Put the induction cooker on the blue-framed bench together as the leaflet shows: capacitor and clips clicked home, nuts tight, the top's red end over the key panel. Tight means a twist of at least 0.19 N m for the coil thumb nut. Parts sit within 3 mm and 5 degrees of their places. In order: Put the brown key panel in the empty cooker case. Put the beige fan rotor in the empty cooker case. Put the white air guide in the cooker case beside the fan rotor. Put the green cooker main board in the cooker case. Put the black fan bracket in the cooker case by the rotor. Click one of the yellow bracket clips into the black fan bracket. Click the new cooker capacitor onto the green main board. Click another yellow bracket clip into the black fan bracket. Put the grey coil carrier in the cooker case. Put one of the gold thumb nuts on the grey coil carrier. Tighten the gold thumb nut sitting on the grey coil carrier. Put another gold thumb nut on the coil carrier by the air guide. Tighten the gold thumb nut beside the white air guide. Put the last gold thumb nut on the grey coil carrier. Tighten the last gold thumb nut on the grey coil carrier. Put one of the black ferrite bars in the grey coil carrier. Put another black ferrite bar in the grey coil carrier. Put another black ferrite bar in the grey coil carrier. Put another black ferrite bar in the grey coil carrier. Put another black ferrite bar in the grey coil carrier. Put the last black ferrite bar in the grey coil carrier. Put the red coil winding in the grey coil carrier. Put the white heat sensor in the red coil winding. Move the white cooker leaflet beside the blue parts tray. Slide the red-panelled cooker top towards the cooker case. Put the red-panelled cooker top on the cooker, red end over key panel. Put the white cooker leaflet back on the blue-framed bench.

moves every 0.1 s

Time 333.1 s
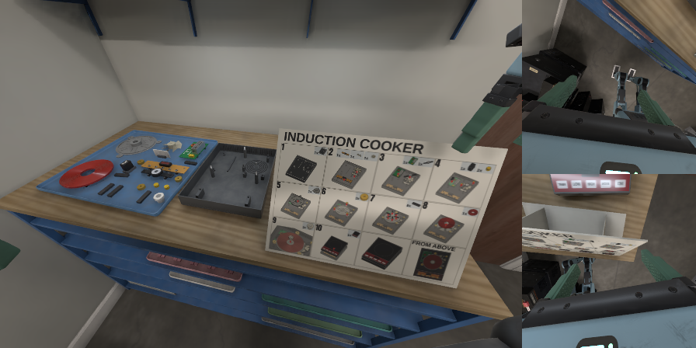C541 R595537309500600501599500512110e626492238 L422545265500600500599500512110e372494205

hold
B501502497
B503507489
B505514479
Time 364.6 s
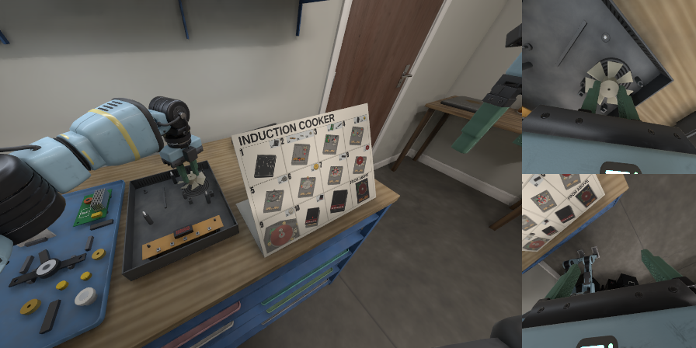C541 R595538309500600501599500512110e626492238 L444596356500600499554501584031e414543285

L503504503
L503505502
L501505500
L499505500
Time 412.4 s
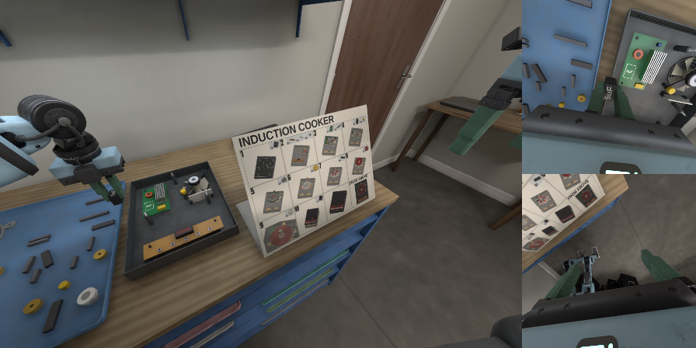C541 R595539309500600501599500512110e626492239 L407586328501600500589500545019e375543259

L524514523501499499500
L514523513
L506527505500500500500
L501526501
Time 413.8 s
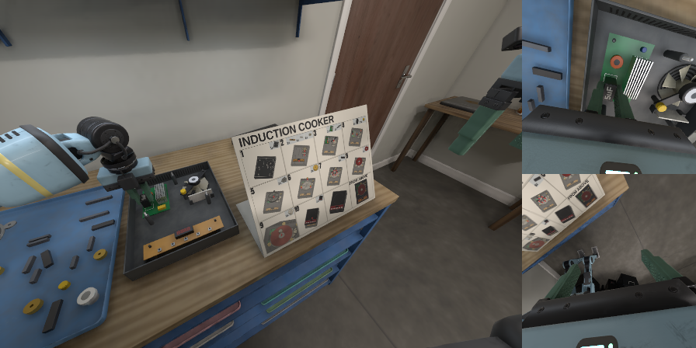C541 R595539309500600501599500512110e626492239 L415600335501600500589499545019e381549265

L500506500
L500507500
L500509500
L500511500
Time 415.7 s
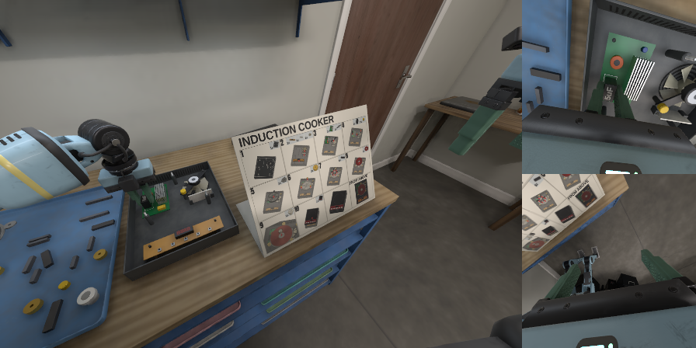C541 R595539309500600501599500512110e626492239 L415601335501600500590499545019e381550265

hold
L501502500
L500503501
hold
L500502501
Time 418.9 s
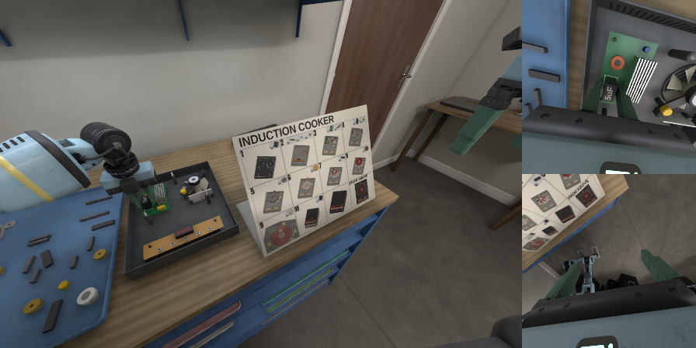C541 R595539309500600501599500512110e626492239 L415603335500600501590500544027e381550265

L500484500
L499470498
L494469484498496498500
L489477467496491497497
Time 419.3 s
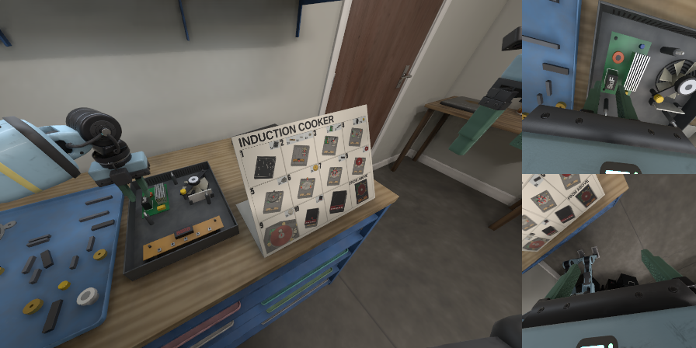C541 R595539309500600501599500512110e626492238 L413593332501600499589499546027e379546263

L484488456495488496500
L482496450494487495500
L481500448494486494500
L482500448494486495500
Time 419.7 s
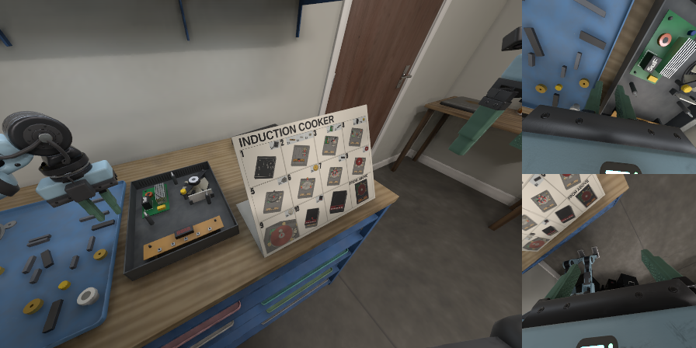C541 R595539309500600501599500512110e626492239 L406590311508599493578498562024e367547247

L482500448494486495500
L482500448494486495500
L482501449494486495500
L484504454494486495500
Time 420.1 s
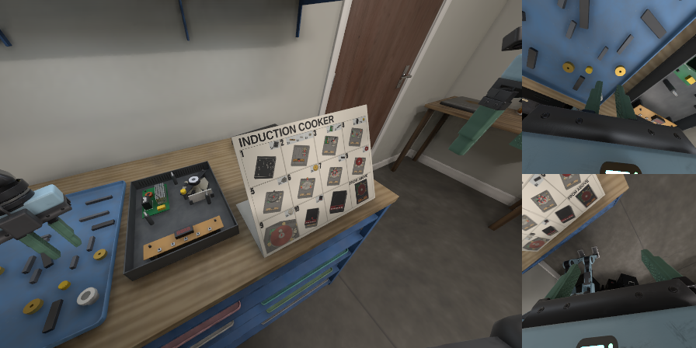C541 R595539309500600501599500512110e626492239 L398590289517598488564498577024e358547226

L489513469496491496500
L495521484
L498516495
L499506499
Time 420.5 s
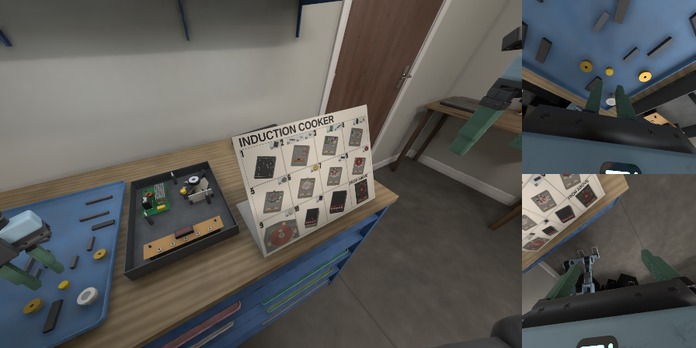C541 R595539309500600501599500512110e626492239 L395596281522597486557499582024e356547216

hold
hold
L500509499
L500519498500499501500
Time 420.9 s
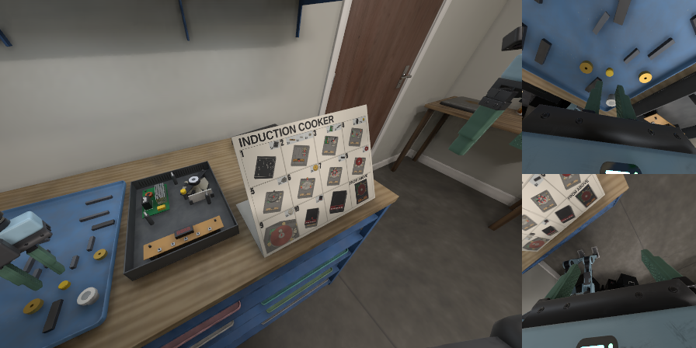C541 R595539309500600501599500512110e626492239 L395597281522597486557499582024e356547216

L500522498
L501519499
L500515500
L500511500
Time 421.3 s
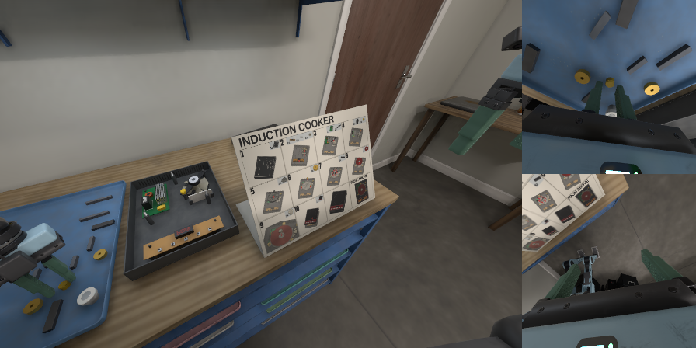C541 R595539309500600501599500512110e626492239 L395606280521597486556500583024e356549216

L500506500e500497501
hold
L500499500500500500500
hold
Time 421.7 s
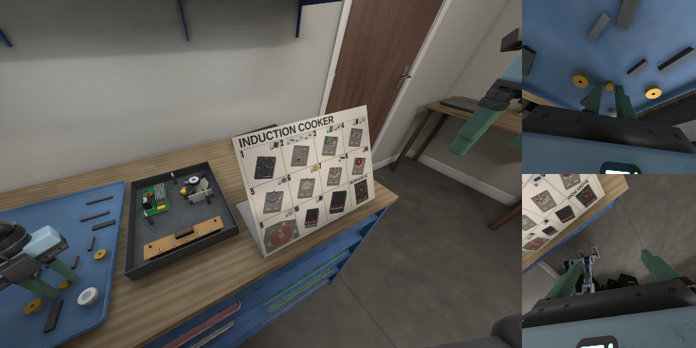C541 R595539309500600501599500512110e626492239 L395608280521597486556500583024e356548216

L500500500500500500476
hold
hold
hold
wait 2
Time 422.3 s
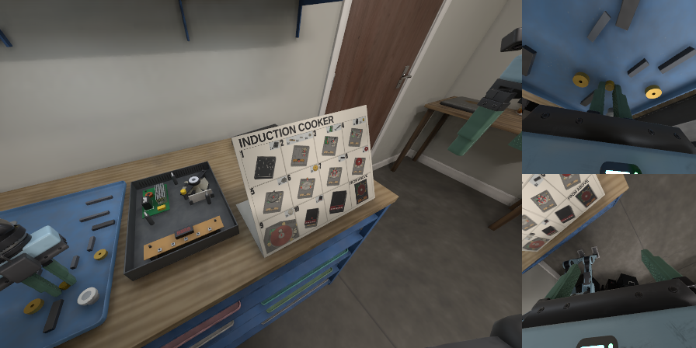C541 R595539309500600501599500512110e626492239 L395607280521597486556500583015e356548216

L500486500
L501471501
L503461505500499500500
L507460511500496500500
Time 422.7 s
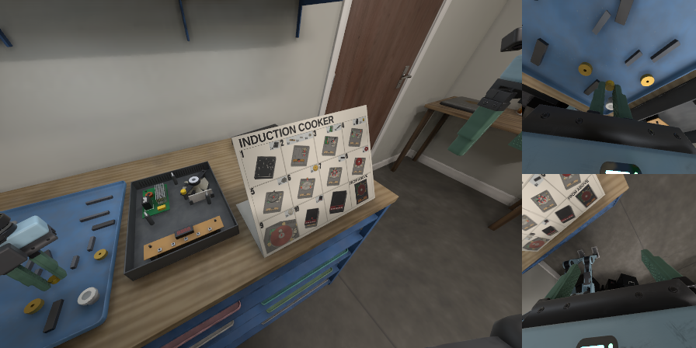C541 R595539309500600501599500512110e626492239 L396597281521597486556499583015e356547217

L515472525500490500500
L522489537500484500500
L527498544500481500500
L528500546500481500500e513500542
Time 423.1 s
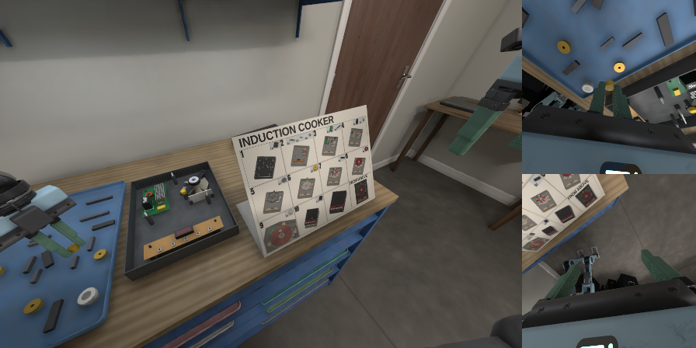C541 R595539309500600501599500512110e626492239 L404590295523597490538500593015e359547230

L528500546501481500500e515498540
L527500546501481500500
L527501546501481500500
L527502546501481500500
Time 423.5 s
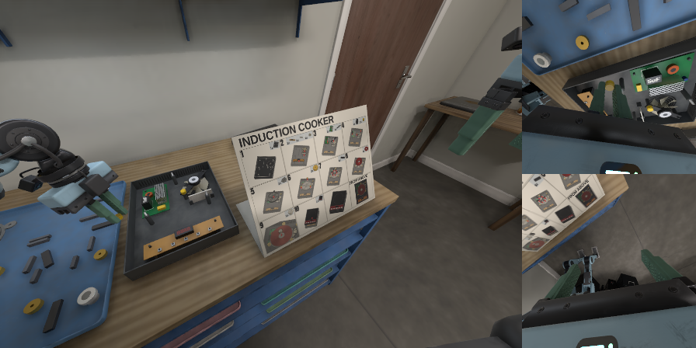C541 R595539309500600501599500512110e626492239 L416589315526597497510500599015e367547248

L527501546501481500500
L527501546501480500500
L526501545501480500500
L526500546501481500500e532495533
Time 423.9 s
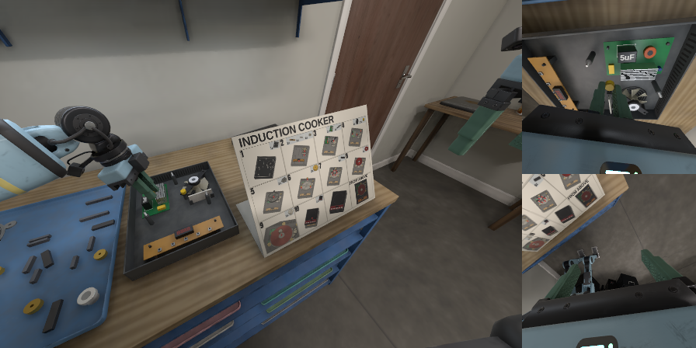C541 R595539309500600501599500512110e626492239 L428589334526597504481500598015e379547264

L526500546501481500500
L526500546501481500500
L526501545501481501500
L526501546501481501500
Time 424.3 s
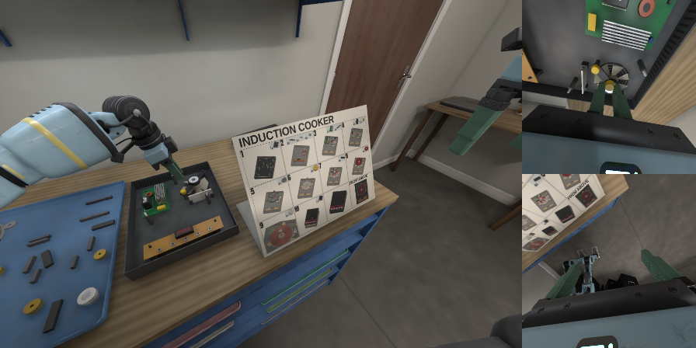C541 R595539309500600501599500512110e626492239 L440589354524597511454501589015e396545277

L524501543501481500500
L521503538501483500500
L514510527501488501500
L508516515501494501500
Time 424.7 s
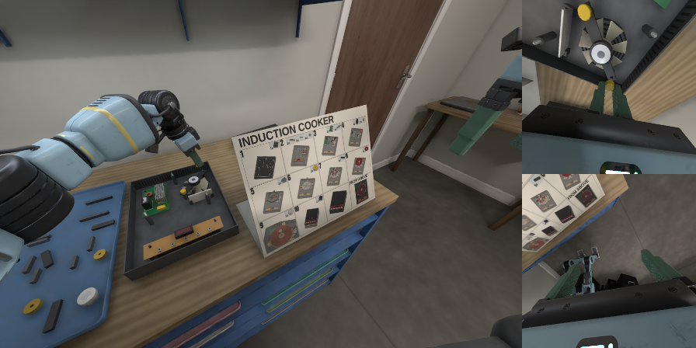C541 R595539309500600501599500512110e626492239 L449591369520597516435501576015e418544286

L502513507
hold
hold
hold
hold
